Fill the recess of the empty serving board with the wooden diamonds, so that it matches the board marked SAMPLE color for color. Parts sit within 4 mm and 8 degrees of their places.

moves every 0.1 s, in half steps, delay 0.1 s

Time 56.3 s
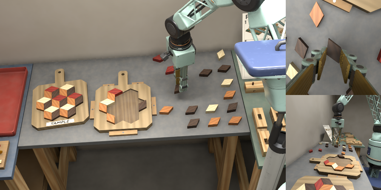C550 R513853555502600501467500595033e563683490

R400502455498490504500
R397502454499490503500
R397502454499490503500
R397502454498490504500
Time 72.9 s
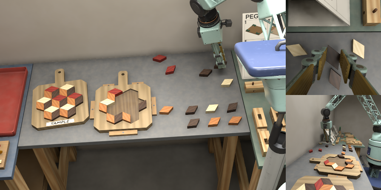C550 R562853589528596499492501400033e576692512

R413494441497484499500
R413498441498484501500
R414500443497484502500
R416500442497484502500
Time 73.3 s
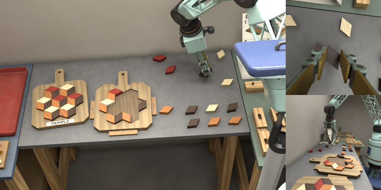C550 R543852576529596502505501400033e565690503

R414500443497484502500
R413502441499486503500
R413502441499486503500
R415500440497484502500
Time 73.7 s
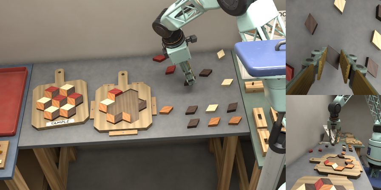C550 R524852563528596506516502401033e555689494

R415500440497484502500
R413502441497484502500
R414502443498484501500
R414500443498484501500
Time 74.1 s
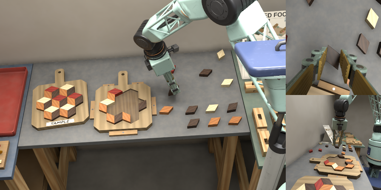C550 R506853550528596509529500404033e545690486

R411500443498484504500
R411500443498482504500
R414502443499482503500
R416502442499484503500
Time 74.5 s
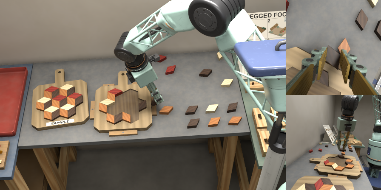C550 R487853538526596512541500409033e535692477

R420508444498484501500
R426512450497484502500
R438514461498488504500
R456512471499492503500
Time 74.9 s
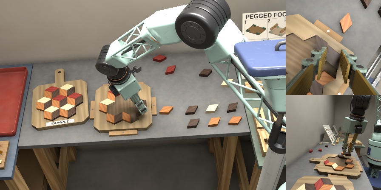C550 R471855527525596515550500414033e526695470

R476508484499494503500
hold
hold
hold
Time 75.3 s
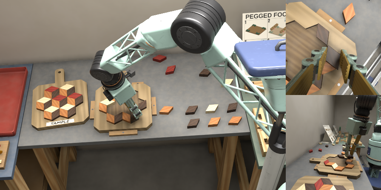C550 R468856525524596515553500415033e525696469

hold
R502508499
R500514500
R496518505
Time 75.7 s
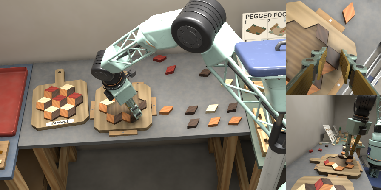C550 R468857525524596515553500415033e524697469

R494514509
R495514508
R498514501
R502514496
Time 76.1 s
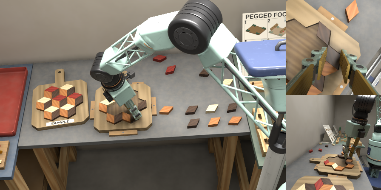C550 R467860526524596515553500415033e523699471

R503510493
R501504494
hold
hold
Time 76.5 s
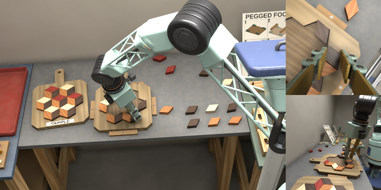C550 R468861525524596515553501415033e522699470

R500502500500502500513
hold
hold
hold
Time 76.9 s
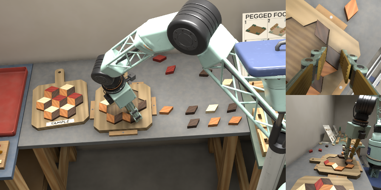C550 R468862525524596515552501415041e522699470

hold
R500498500
hold
hold
hold
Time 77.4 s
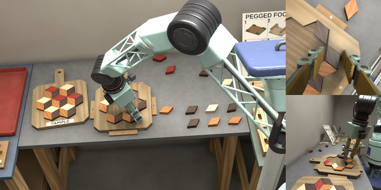C550 R468862525524596515552501415047e522699470

R504484507
R511468517498500501500
R524466542494504509500
R536478567489508516500
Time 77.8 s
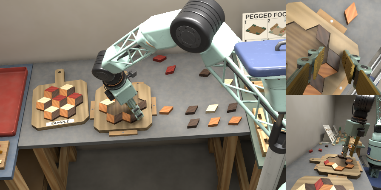C550 R470857529522597514551500414047e527696472

R549490585486512523500
R552496590487512525500
R555498593489512524500
R553498592490512521500
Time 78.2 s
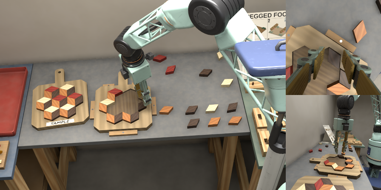C550 R479855546508600504545500411047e538693483

R551500591494512513500
R550500589499512506500
R547500589503512501500
R549500588503512498500
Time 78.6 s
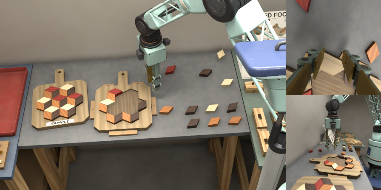C550 R491855568500600499536499407047e551695499

R547502589503512498500
R547506589502512499500
R546512584503512501500
R541520576504510500500
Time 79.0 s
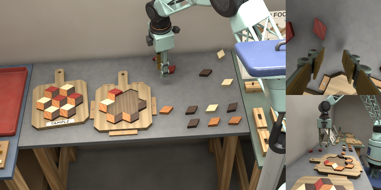C550 R501856587500600498527498404047e556701510

R531522561504508500500
R522520543503506498500
R512514523503504498500
hold
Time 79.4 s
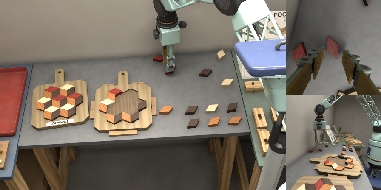C550 R507860597500600499522499403047e558706517

hold
hold
hold
hold
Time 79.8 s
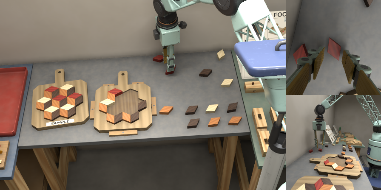C550 R507860597500600500522500402047e558706517

hold
R501498497
hold
hold
hold
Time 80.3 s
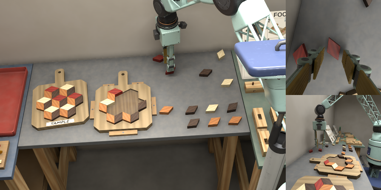C550 R507860596500600500522500402047e558705516

R500516500
R500532500
R501534502
R500520500
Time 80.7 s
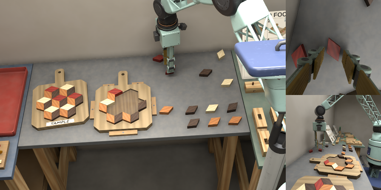C550 R507864596501600500522500402047e557708518

hold
R500502500
hold
R500500500500502500478
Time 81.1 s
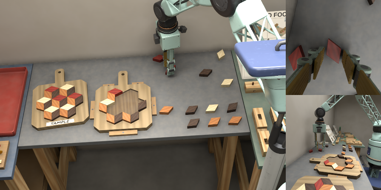C550 R507866596500600500522500402047e557708518

hold
hold
hold
hold
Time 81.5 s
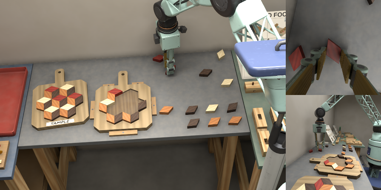C550 R507866596500600500521500402034e557708518

hold
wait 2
R500476500
R494452494500502500500
R477440472500514500500
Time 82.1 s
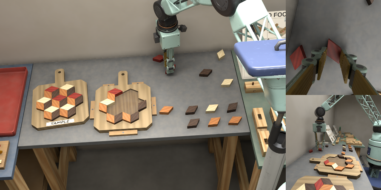C550 R506861596500600500521500402033e558705516

R458452449500526500500
R442468428500532500500
R431484418499534498500
R429496415497534499500
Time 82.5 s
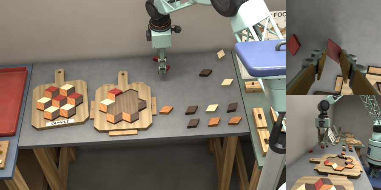C550 R497853584500600501502501400033e555700508

R429500415498534501500
R429500415497534502500
R428500416497534502500
R434506419497534502500
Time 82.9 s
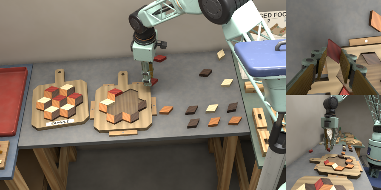C550 R480853563501600501472501404033e544697495

R440512424498532501500
R450514440498526501500
R462512455497518502500
R481508477497510502500
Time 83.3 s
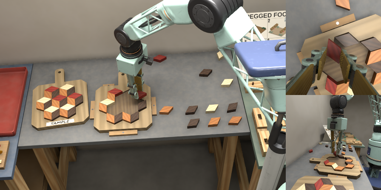C550 R469855550501600501455502411033e538697489

hold
hold
hold
hold
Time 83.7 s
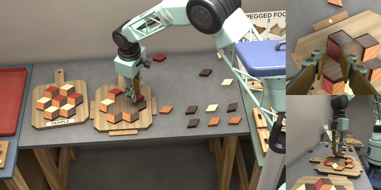C550 R468856549500600500452500412033e537697489

hold
R498508501
R498516501
R498526501
R502526499
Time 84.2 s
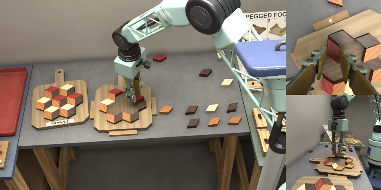C550 R468858549501600500452500412033e536699490

R509520499501500502500
R515510498501500502513
R513504499
hold
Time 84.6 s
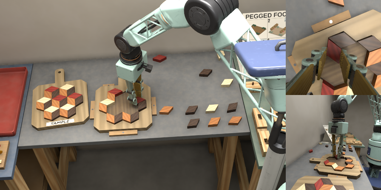C550 R470862549500600500452500412037e536699490

hold
hold
hold
R500486500
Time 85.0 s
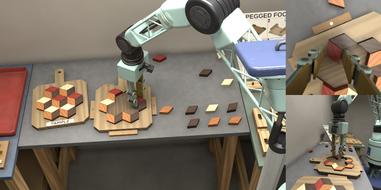C550 R470862549500600500452500412047e536699490

R502472499500502500500
R518468491500516500500
R536478482500530500500
R548484474500536500500
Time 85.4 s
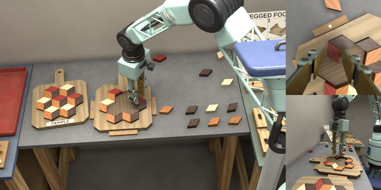C550 R474857547500600501443500418047e540694487

R551486472499538498500
R554490473497538499500
R557496474497538499500
R557500474499538498500
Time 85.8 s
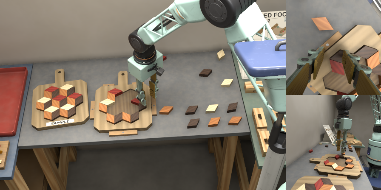C550 R486855541499600501422499438047e548687484

R554500473499538498500
R554498473498538497500
R556500472498538497500
R556500472499536498500
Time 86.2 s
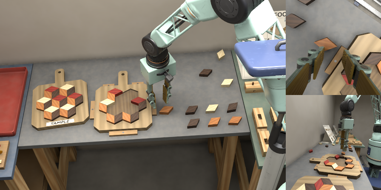C550 R497855535499600501407499463047e554681480

R556500472499536498500
R554498473499538498500
R554500473499538498500
R556500472498538497500
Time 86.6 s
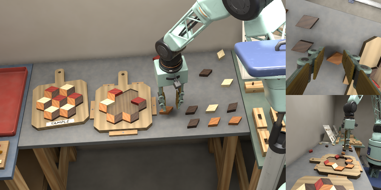C550 R510855529499600501400499491047e561676477

R556502472496538498500
R554508473497536499500
R555512475499536498500
R550514475498538497500
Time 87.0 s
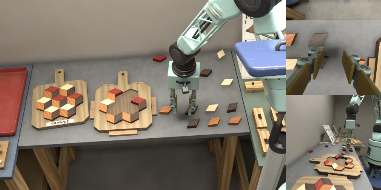C550 R521856523499600501402498519047e567673475

R546516475498536497500
R538516481499528498500
R527514487499520498500
R515506493499512498500
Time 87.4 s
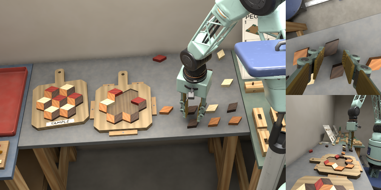C550 R530860519499600500408499540047e569672476

hold
hold
hold
hold
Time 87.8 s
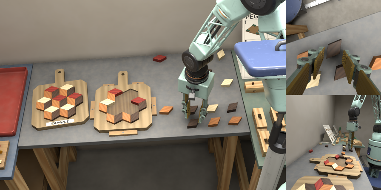C550 R530860519500600500409500542047e569672475

hold
R500516500
R500530500500498500500
R499532503
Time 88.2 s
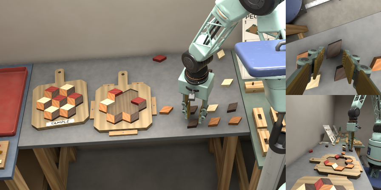C550 R530862519500600500409500542047e568673476

R500520500
hold
hold
hold
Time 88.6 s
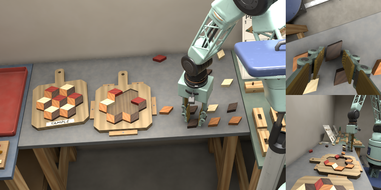C550 R530866519500600500409500541047e566675479

R500500500500500500478
hold
hold
hold
hold
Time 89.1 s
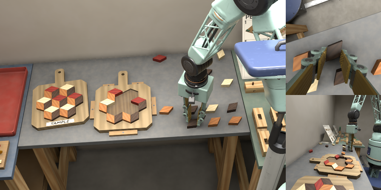C550 R530866519500600500409500541034e566675479

hold
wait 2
R500478500
R497456502
R476446515500494500500
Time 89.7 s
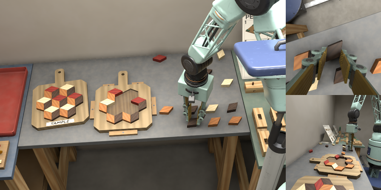C550 R530862519500600500409500541033e567675478

R450456529499486498500
R430468542499484498500
R420480549500484500500
R415492552501484502500
